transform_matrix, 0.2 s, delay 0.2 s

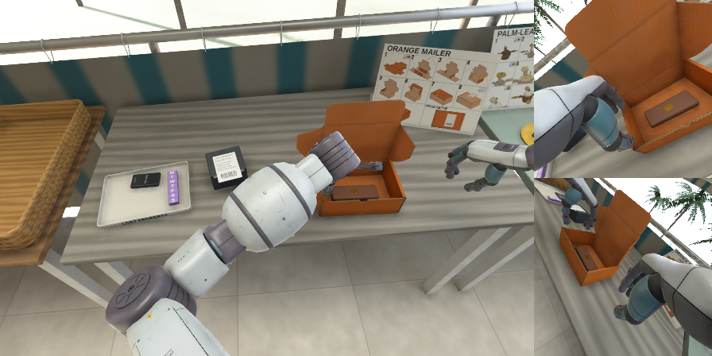R 638 -254 933, 12 7 -99, 83 53 14, 31, tips 22 32 153, 30 84 154, 6 83 154. L 700 106 903, 1 0 -100, -100 3 -1, 63, tips 21 -16 153, 30 -100 155, 6 -100 154. Base. Camera 167 278 1590, 63 -1 -78, -7 -100 -4
right matrix: -0.539 0.834 0.118 0.638 0.842 0.534 0.073 -0.254 -0.002 0.139 -0.990 0.933; gripper: 0.031; thumb: 0.022 0.032 0.153; index: 0.030 0.084 0.154; middle: 0.006 0.083 0.154
left matrix: -0.033 -0.999 0.011 0.700 -0.999 0.033 0.003 0.106 -0.003 -0.011 -1.000 0.903; gripper: 0.063; thumb: 0.021 -0.016 0.153; index: 0.030 -0.100 0.155; middle: 0.006 -0.100 0.154
base: 0.000 0.000 0.000

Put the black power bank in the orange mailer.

right matrix: -0.539 0.834 0.117 0.638 0.842 0.534 0.072 -0.254 -0.003 0.137 -0.991 0.933
left matrix: -0.033 -0.999 0.008 0.698 -0.999 0.033 0.003 0.202 -0.003 -0.008 -1.000 0.911; thumb: 0.022 -0.016 0.153
